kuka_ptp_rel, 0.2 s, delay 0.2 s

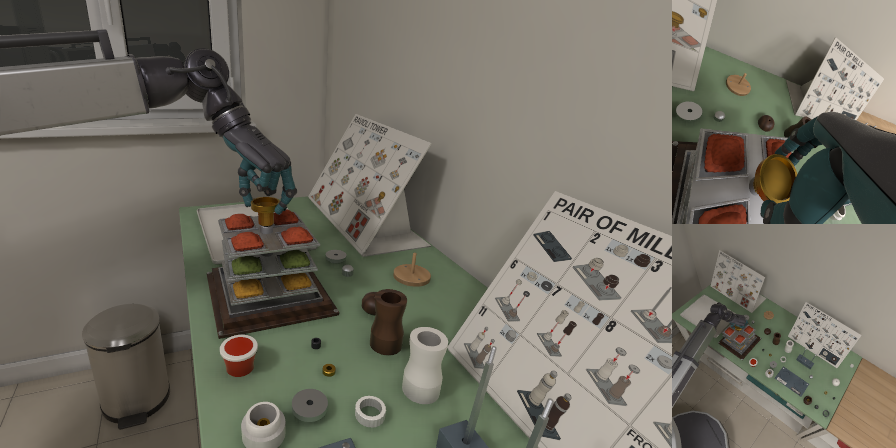R joints -31 96 170 -27 -75 51, 701 310 193, -6 -1 -100, 95 -31 -5, 45, tips 13 14 122, 24 74 123, 6 74 123, -8 28 66, -17 31 58. Torso joints 688. Base. Camera 780 -378 452, 6 92 -40, 100 -5 4

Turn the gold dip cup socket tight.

PTP_REL {A1 -0.38, A2 -0.23, A3 37.4, A4 -0.73, A5 -12.03, A6 18.25}
GRIP(30.1)
SET_thumb({thumb_x 1.1, thumb_y 0.0, thumb_z 0.0})
